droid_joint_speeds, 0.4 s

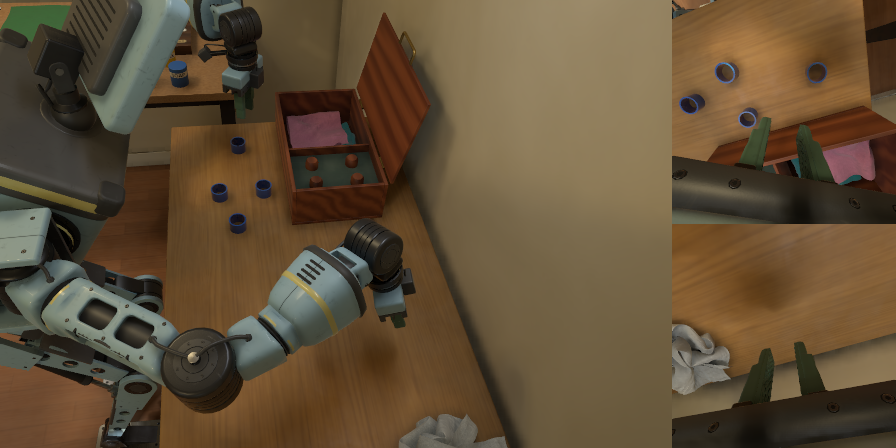R joints 124 43 -80 77 -105 86 -140, 680 -320 133, 33 -5 -94, 12 99 -1, 25. L joints 152 55 -100 117 111 -95 31, 440 251 190, -1 0 -100, 51 86 0, 30. Torso joints 310. Base. Camera 417 -806 959, 17 65 -74, 98 -18 7

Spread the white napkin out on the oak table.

[0.00, 0.00, 0.00, 0.00, 0.00, 0.00, 0.00, 0.77, 0.00, -0.01, 0.00, 0.00, 0.00, 0.00, 0.01, 0.72, 0.000, 0.013, -0.049, 0.000]
